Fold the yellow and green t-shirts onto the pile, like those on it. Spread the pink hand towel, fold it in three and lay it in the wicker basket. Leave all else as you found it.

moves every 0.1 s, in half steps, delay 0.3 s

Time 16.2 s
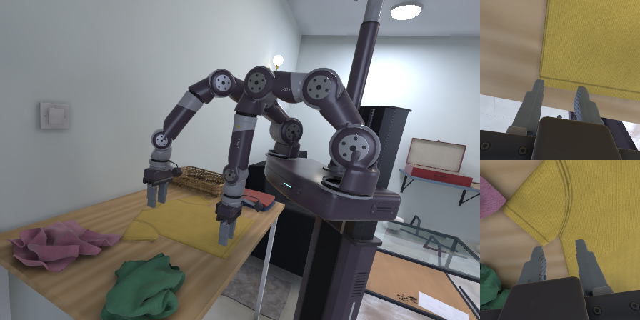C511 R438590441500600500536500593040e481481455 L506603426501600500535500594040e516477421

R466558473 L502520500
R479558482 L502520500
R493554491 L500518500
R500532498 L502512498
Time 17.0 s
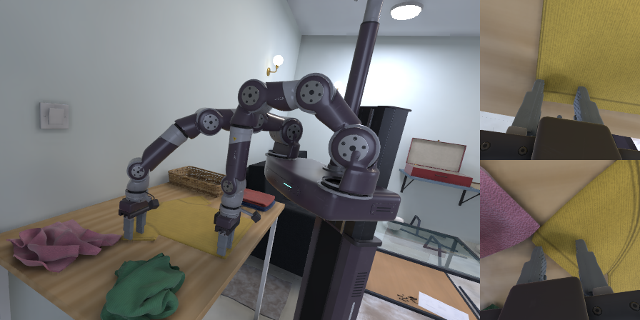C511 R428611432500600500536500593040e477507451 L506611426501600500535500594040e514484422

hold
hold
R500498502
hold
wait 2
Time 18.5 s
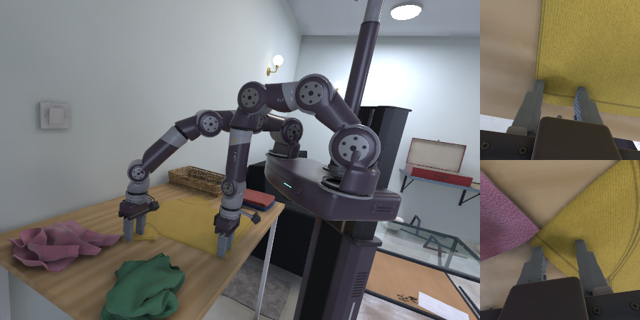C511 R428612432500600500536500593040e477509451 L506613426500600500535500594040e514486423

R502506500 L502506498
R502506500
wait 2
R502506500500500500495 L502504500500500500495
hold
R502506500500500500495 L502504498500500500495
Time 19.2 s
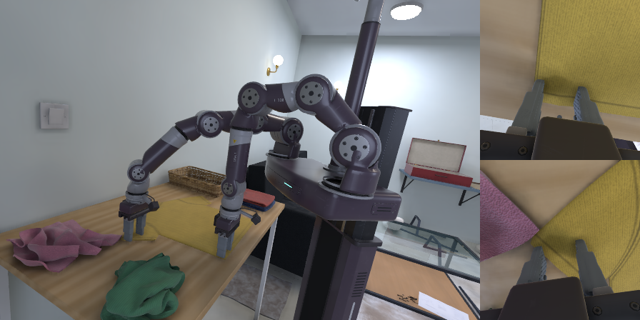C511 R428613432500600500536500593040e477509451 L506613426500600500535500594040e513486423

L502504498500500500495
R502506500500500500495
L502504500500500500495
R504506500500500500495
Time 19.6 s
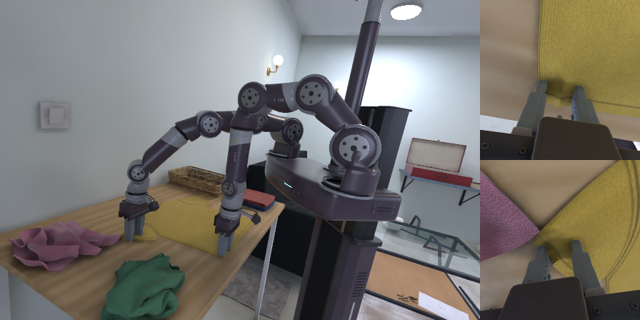C511 R428613432500600500536500593030e477510451 L506613426500600500535500594031e513486423

L502504498500500500495
R504506500500500500495
L502504498500500500495
R504506500500500500495
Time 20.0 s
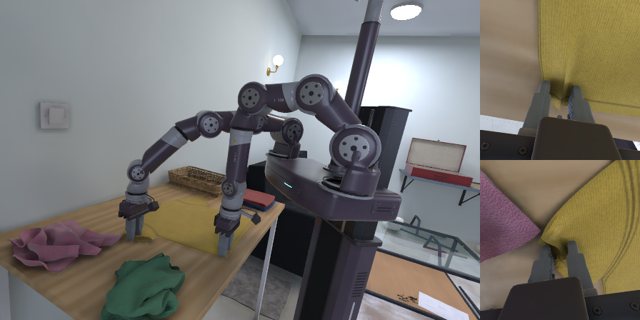C511 R428613432499600500536500593021e477509451 L506613426500600500535500594021e514486423

L500504500500500500495
R504506500500500498497
L502504500500500500497
R502506500500500500497
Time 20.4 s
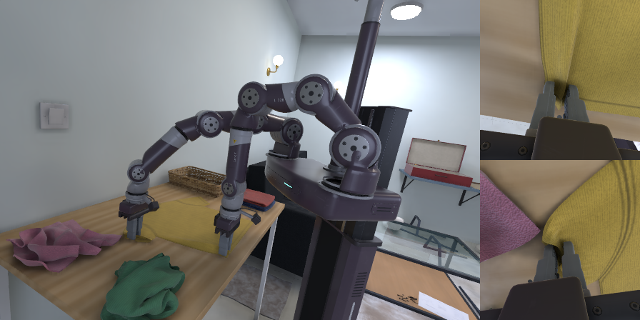C511 R428613432499600500536500593011e477509451 L506613426500600500536500593012e514486423

L502504498500500500497
hold
hold
hold
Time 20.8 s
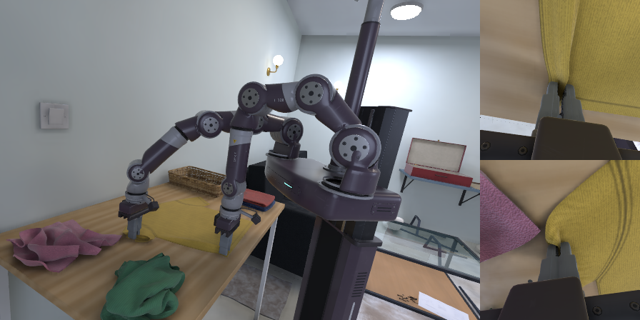C511 R428613432499600500536500593004e477509451 L506613426500600500535500593005e514486423

L502504498500500500497
hold
hold
L502504498500500500504
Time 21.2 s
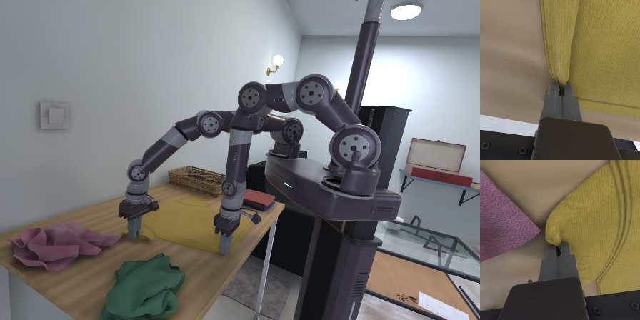C511 R428613432499600500536500593004e477509451 L506613426500600500535500594004e514486423

hold
hold
hold
hold
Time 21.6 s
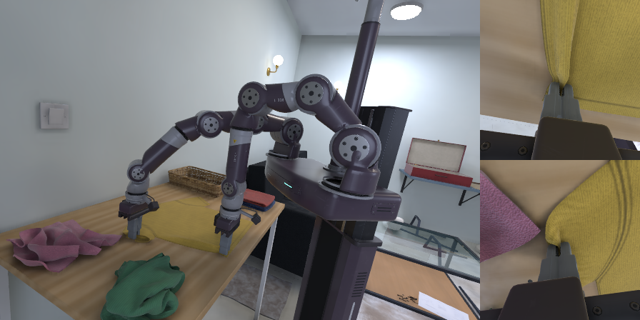C511 R428613432499600500536500593004e477509451 L506613426500600500535500594004e514486423

hold
R506476504496500502500 L502492500e516496495
R507448509490500503500 L502478502498500502500
R507432517488500503500 L504474504496500504500
R512438523490500503500 L508478505494500504500
R516444533490500503500 L508484507494500502500
R515450539490500505500 L505486510494500502500
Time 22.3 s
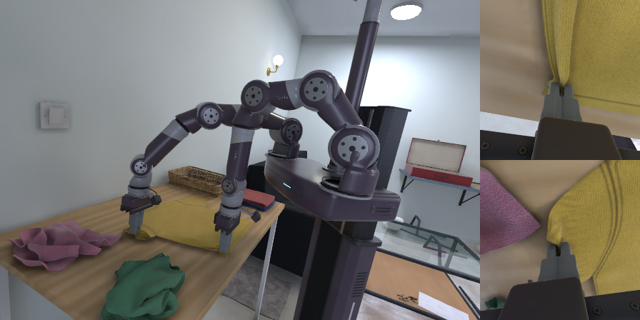C511 R428605434498600494535506593004e477498453 L506610426499600499535501594004e519483421

R517456547490500503500 L505488512
R520462552490500503500 L507488513496500502500
R524468556490500503500 L509490515496500502500
R526474560490500503500 L509490517496500502500
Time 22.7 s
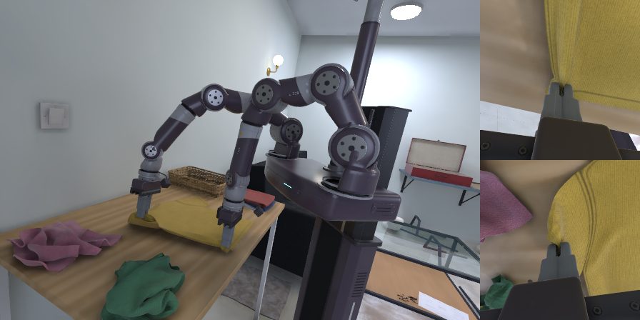C511 R431594442494599487535514593004e478484461 L507607428498600495535506593004e524482422

R525480564488500503500 L509492517496500502500
R525486564488500503500 L509496517496500502500
R525494566490500505500 L509498517496500502500
R527502566490500505500 L509498515496500502500
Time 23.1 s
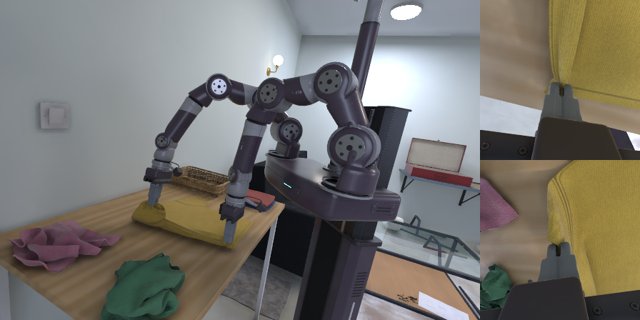C511 R435589452492598480535522591004e480477468 L508605431497600492535509593004e527481424

R528510562490498503500 L509500515496500502500
R526516560490498503500 L509502515496500502500
R524522558490500505500 L509506515496502502500
R522528554490500505500 L507506515496502502500
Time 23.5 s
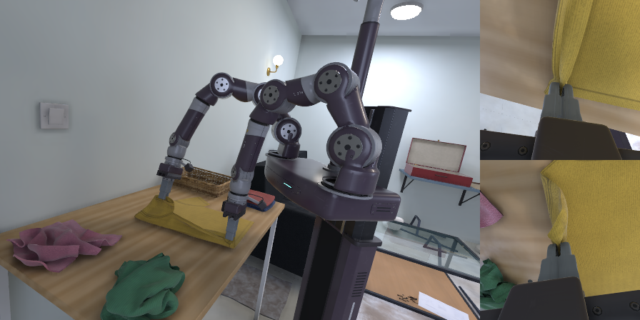C511 R441589468489595470534532589004e483475483 L509605435496599488535513593004e530482428

R521534548490500503500 L507508511496500502500
R519538539490500503500 L505508508496500502500
R516542533490500505500 L506510506496500502500
R512544525490500505500 L506510506496500502500
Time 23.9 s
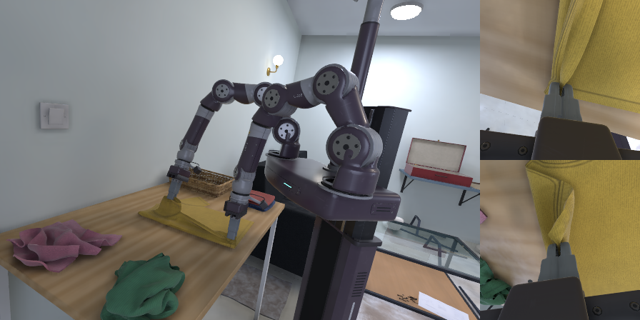C511 R445595479486592462532540586004e484480494 L511606439494599485535516592004e532484431

R509546517490500505500 L504512504496500502500
R507546511492500505500 L504510502
R506530504 L502506500498500502500
hold
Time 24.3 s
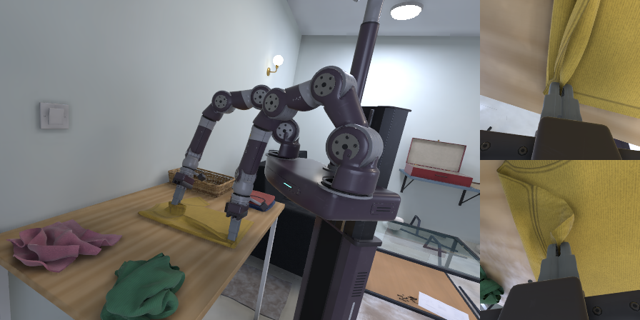C511 R448605485484588455531548582004e485491502 L511609440494598482535520592004e533487433

R502498500500500500500
hold
hold
hold
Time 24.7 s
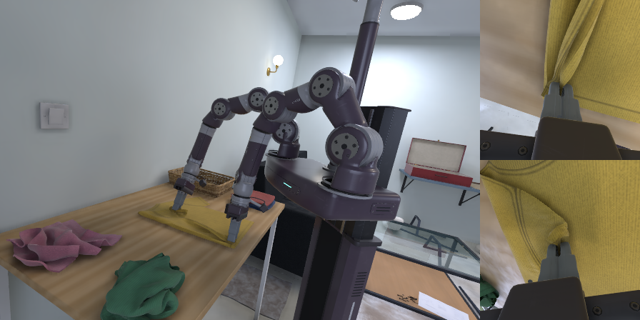C511 R448609486482587453530550581004e485495503 L511610440493598481535521592004e533488434

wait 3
R502494500500500500536 L504496502500500500536
R504490504 L506494504
R507484511 L507490509
R509480517 L507486515
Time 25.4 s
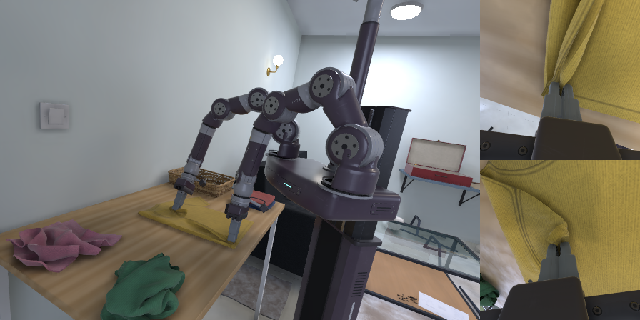C511 R448609486482587453530550581004e485495503 L511610440493598481535521592004e533488434

R512474525506500498500 L509478521
R514468531514500495500 L512470523502500500500
R516456535525500492500 L513458521508500499500
R520442534529500488500 L509446517514500495500
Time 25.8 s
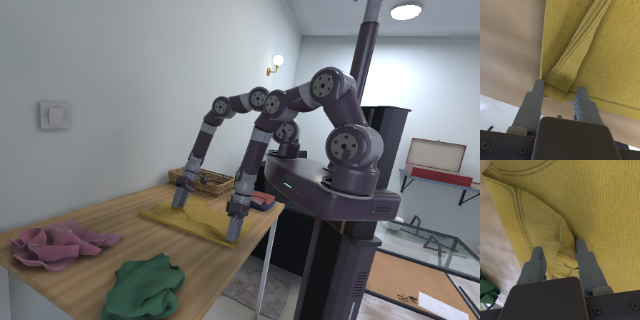C511 R449606489483587453530550581040e486491505 L512607443493598481535521592040e535486435

R534428527531500488500 L505438508515500493500
R545424517531500488500 L504454500510500495500
R535448509521500491500
R516478503 L502496498
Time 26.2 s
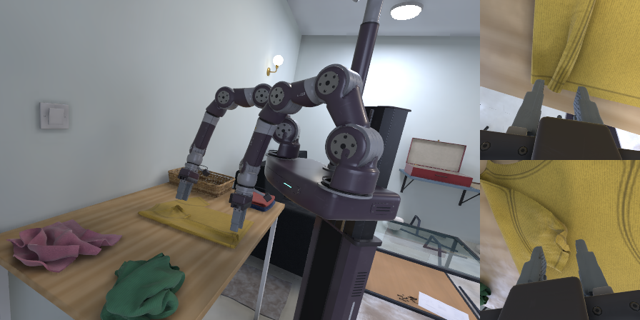C511 R452596496488594469533533588040e488476503 L514598447495599487535514593040e537476433

hold
hold
hold
hold
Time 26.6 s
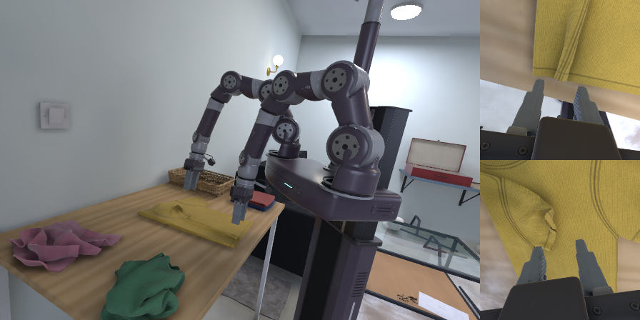C511 R458587498492598480535521591040e491468500 L514594447496599490535510593040e537473431

R504498494
R504498494 L504500498
hold
hold
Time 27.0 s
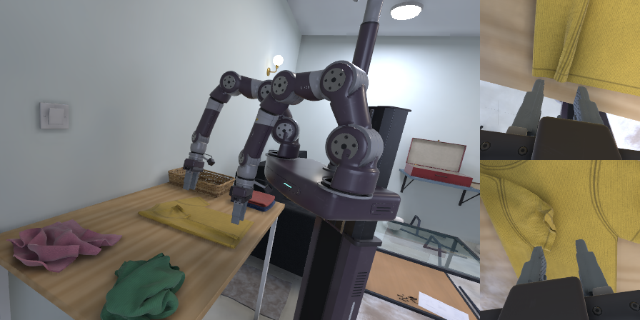C511 R458587498492598480535521591040e491468500 L514594447496599490535510593040e537473431

L502498498
hold
R495514490508500499500 L500512496506500498500
R480544470521500493500 L494536494517500493500
R465568457527500490500 L489556491519500493500
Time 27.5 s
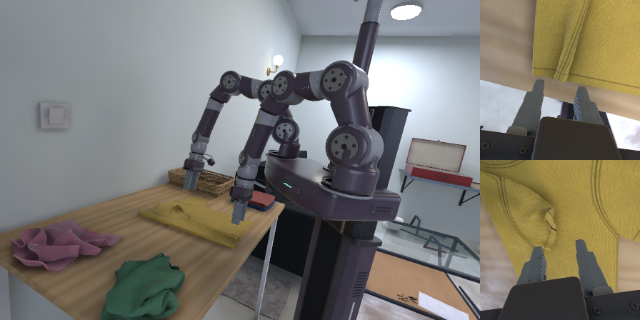C511 R458588498492598480535521591040e491468499 L514594447496599490535510593040e537473431

R453578455525500490500 L489566491
R456576467519500493500 L496560494504500500500
R473566482 L502542498
R494546504 L508522507502500500500
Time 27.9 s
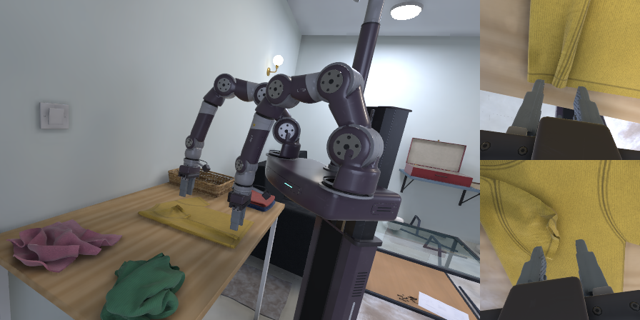C511 R453598492498600494535506593040e480478489 L513602446500600499535501594040e530481431

R508522525 L511508517506500498500
R515506539 L514500527510500497500
R519500543 L514496533512500497500
R519498545 L515496537514500495500
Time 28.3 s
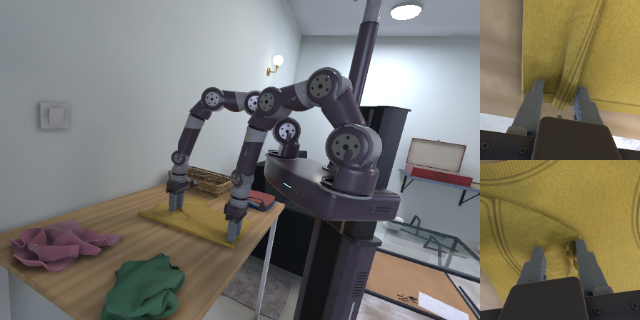C511 R448610490500600500535500594040e476489488 L513611447501600501535499594040e529487432

R519498545502500500500 L515496537514500495500
R517498543 L516496535514500495500
R517498541 L516494533514500495500
R518484535 L512482529512500495500
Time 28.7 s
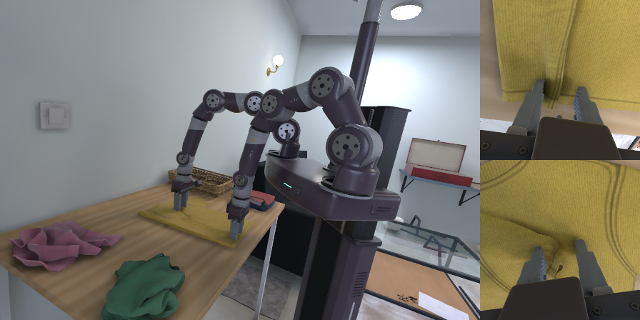C511 R451611499500600500535501594040e477488495 L516611454503599509535490593040e533488431

R518462525 L505464518
R525438512 L490450493498500500500
R536418501 L479444458492500503500
R547406489 L471448432488500505500
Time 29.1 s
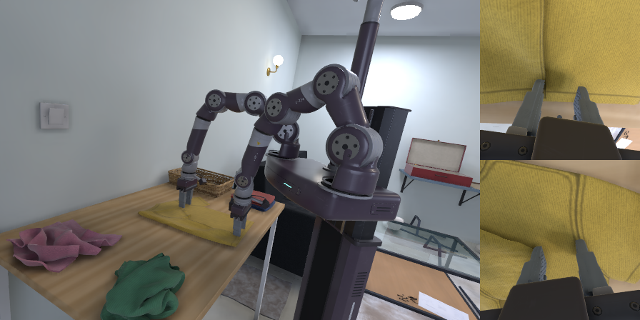C511 R455609507500600500535500594040e479485500 L518608461506598518535481592040e536487429

R554404480 L466456415483500507500
R546426479 L471472430486500505500
R525464488 L487486463492500503500
R508492497 L497498488
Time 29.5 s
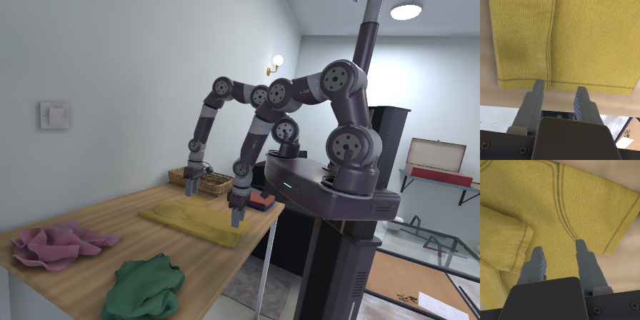C511 R462592507499600500535500594040e488467499 L513597452504599512535487593040e533476424

L500500498
hold
hold
hold
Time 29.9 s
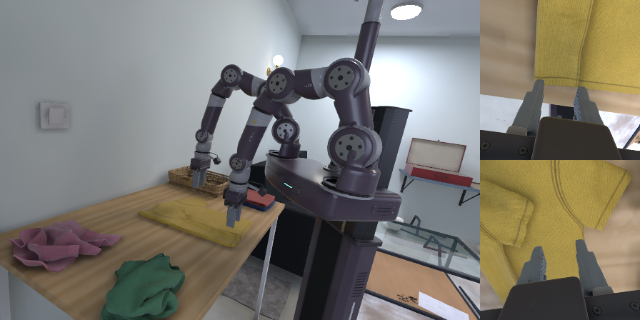C511 R466586505500600500535500594040e490463498 L510595445502600507535492593040e532474423

B500500496
B500501489
B500501480
B499502472
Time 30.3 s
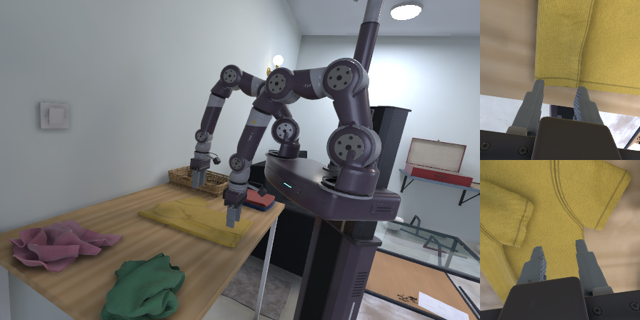C511 R467585505500600500535500594040e491463498 L510595445502600507535493593040e532474423

B499502464
B499503457
B500504450
B500504443
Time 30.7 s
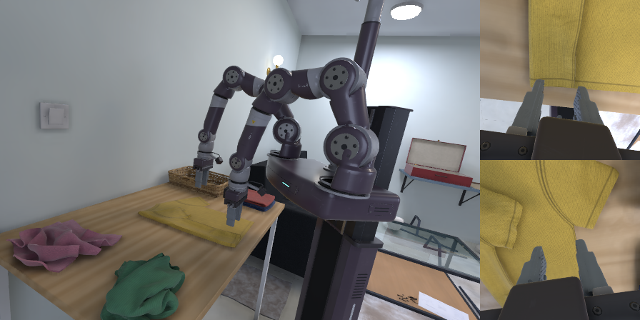C511 R471586512500600500541500591040e496463504 L511595448503600507541493591040e531474426

B499504436
B499504431
R504498500 B498505425
B497505421
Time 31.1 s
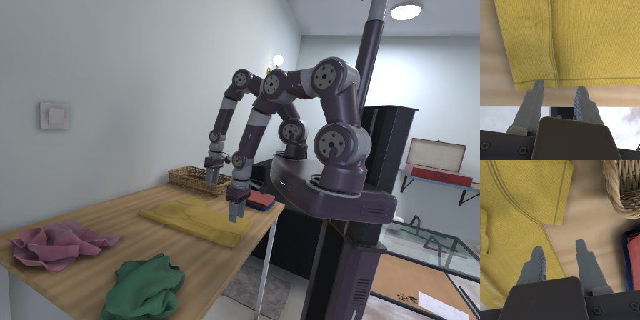C511 R484585525500600500554500584040e507463514 L513595457504600506554493584040e530474432

B497504419
B499505417
B500506415
B500507414
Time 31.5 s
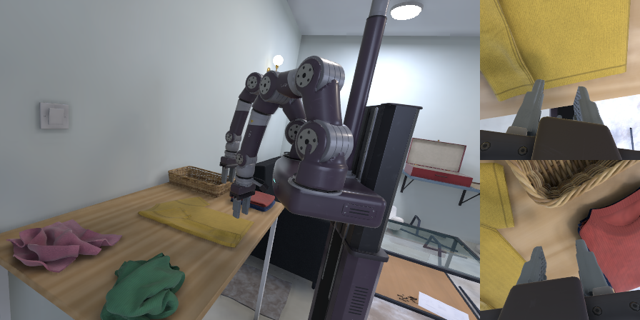C511 R506585542500600500571500570040e528462526 L520595468505600505571493570040e531474441

B500507413
B500507414
B499506415
B499505418
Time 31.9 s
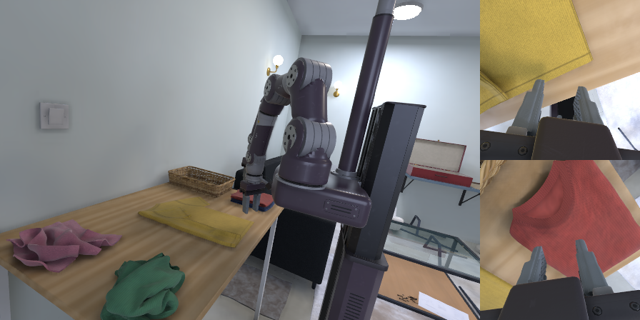C511 R530585553500600500585500553040e544463532 L527595478506600504585492553040e532474448

B499505420
B499505424
B499505429
B499505435
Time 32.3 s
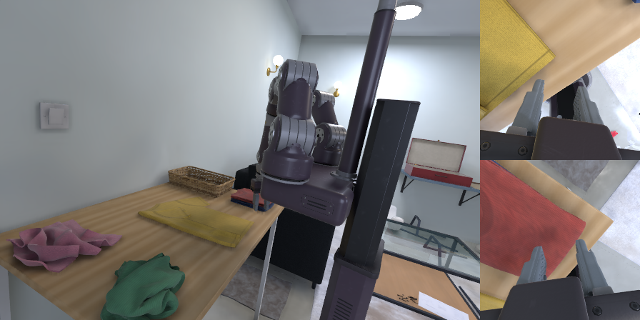C511 R564585559500600500596500528040e574463535 L541595487507600502596493528040e538474458

R500498498 B499504440
B499503447
B500503454
B500503461
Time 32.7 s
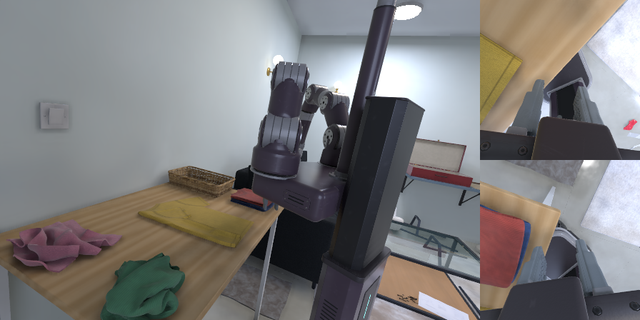C511 R588585557500600500600500508040e594463531 L552595492507600501599493508040e543474463

B499502468
B499502477
B500501485
hold
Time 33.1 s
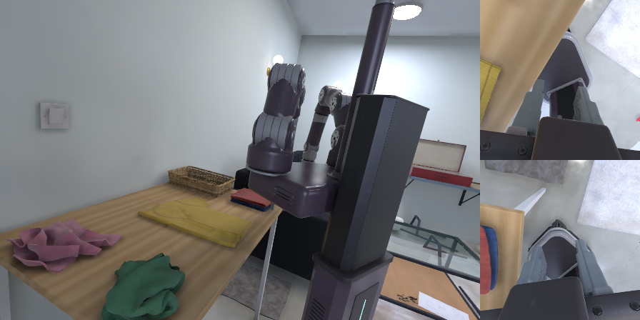C511 R604585554500600500600500495040e605463528 L559595494507600500600493495040e546474466

hold
hold
hold
hold
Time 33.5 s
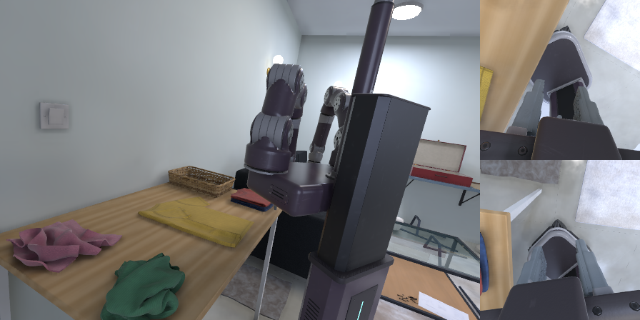C511 R608585552500600500600500491040e607463527 L562595494507600500599493491040e547474467

R470498470500488500500 L461492509500488502500
R442498444500474500500 L424486523500474502500
R427498431500468500500 L406484529500468502500
R425496428500468500500 L404484527500468504500
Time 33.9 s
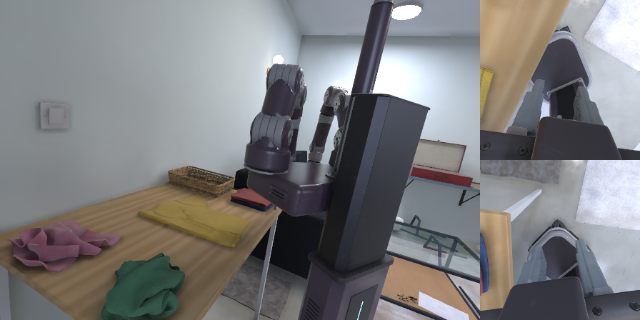C511 R608585552500600500600500492040e607463527 L561595494507600500599493492040e547474467

R427498429500468500500 L406484527500468506500
R429500429500468500500 L406484527500468506500
R429498429500468502500 L406484529500468506500
R427498429500468502500 L406484529500468504500
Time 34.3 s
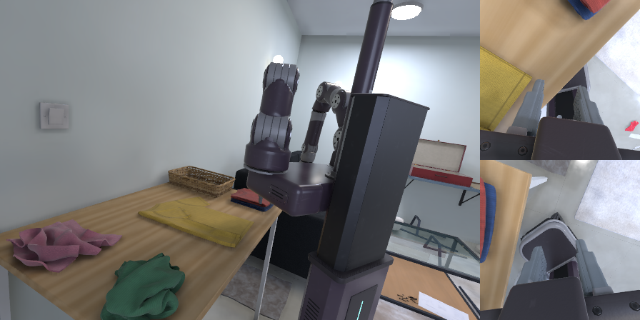C511 R591585536501600500598499517040e594460521 L540591501505600501598495517040e533471470

R427500429500468500500 L406482529500468504500
R427500427500468500500 L404482527498468506500
R427500427500468500500 L406484527500468506500
R429500429500468500500 L408486529500468506500
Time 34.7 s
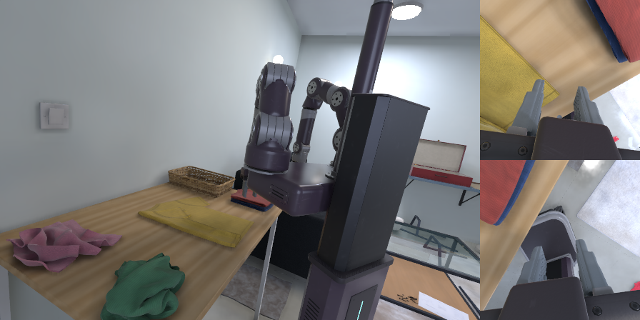C511 R576585523500600500592500539040e581459513 L520588507503600501592497539040e522470472

R430506437500468500500 L413492532500468504500
R430514445500466500500 L421500536500466502500
R429518451500466500500 L425504541500466502500
R429518453500466500500 L425506541500466502500
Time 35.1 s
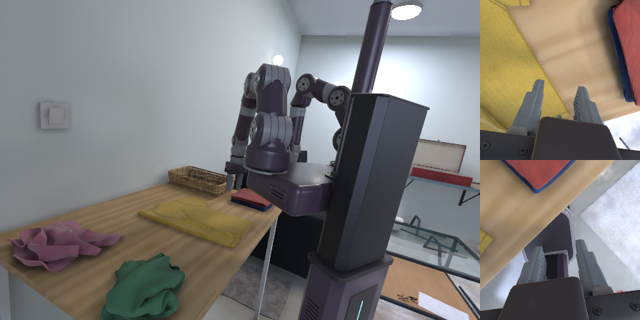C511 R562586509500600500581500559040e567459503 L501586513501600500581500559040e512472473

R429516451500466500500 L427506539502466502500
R427516451500466500500 L427506539502466502500
R427516451500466500500 L427504539502466502500
R427516451500466502500 L429504539500466500500
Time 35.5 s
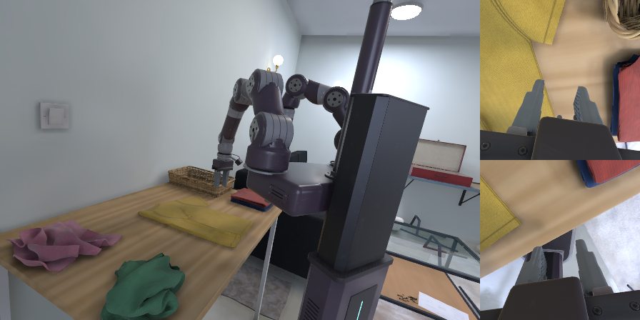C511 R548590499500600500564500577040e555463494 L486587521500600500564500577040e503478477

R429516451500466502500 L429506539500466500500
R435520453500468502500 L433512537502468502500
R458538471500480502500 L458536525502480502500
R485554487500492502500 L483558509
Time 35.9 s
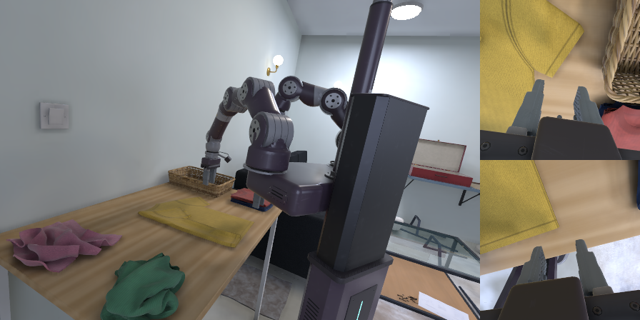C511 R533594489500600500544500590040e547468484 L470589529501600499544500590040e495488481

R500540498 L500548502
R502516500
hold
R502498498
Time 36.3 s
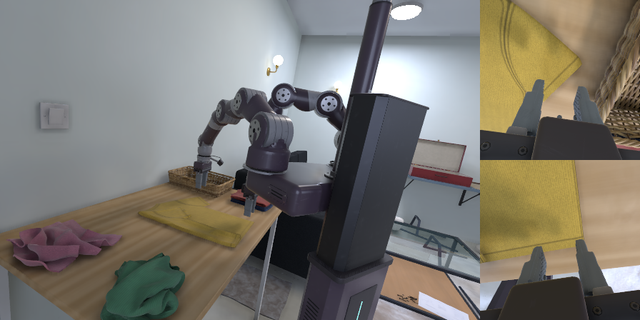C511 R527603485500600500535500594040e541477481 L464598532501600499535500594040e492499483

hold
hold
L504498500
R504500502 L506498502
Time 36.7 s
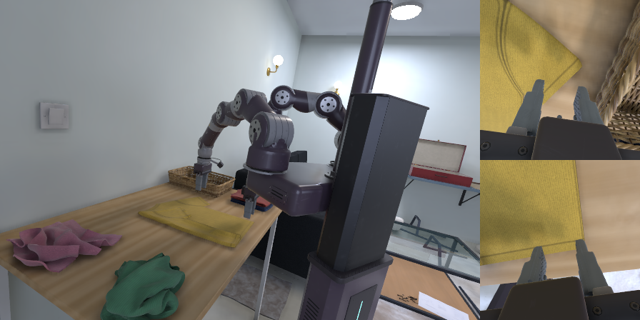C511 R527603485500600500535500594040e541477481 L465598532500600500536500593040e492499483

R506500502 L506498502
hold
R502498500
hold
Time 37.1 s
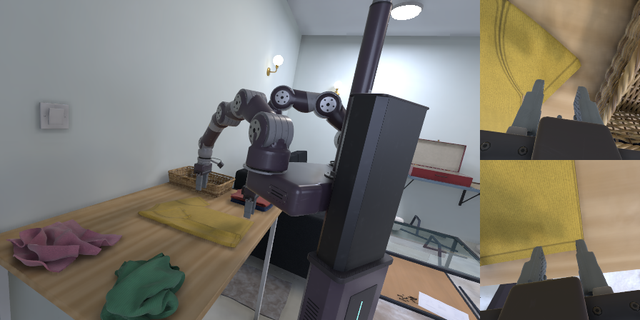C511 R528603486500600500535500594040e541477481 L465598532500600500536500593040e492499483

R502500500 L500502498
R504512502 L492522493
R504526504 L485542489
R502532502 L489552491500498500500
R502530500 L496548496
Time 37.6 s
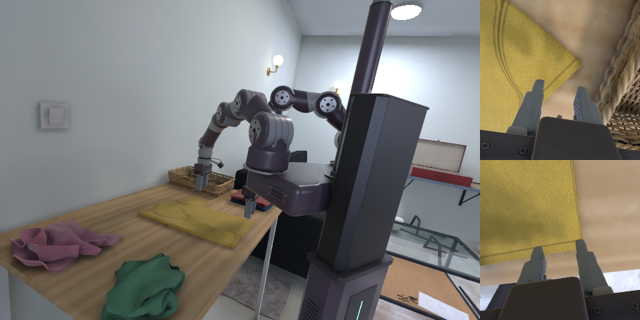C511 R528604486500600500535500594040e541478482 L464600532500600500536500593040e492501483

R502524498 L502538498
R502520500 L502528498
R502516498 L502520498
R502512500 L502514500
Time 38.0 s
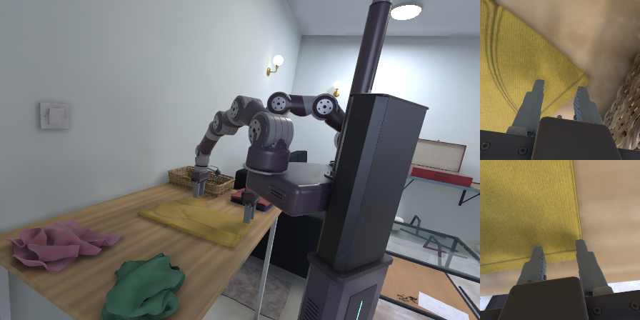C511 R528610486500600500535500594040e539484483 L463610531500600500535500594040e490510483

R502506500 L502506500
hold
R502506500
hold
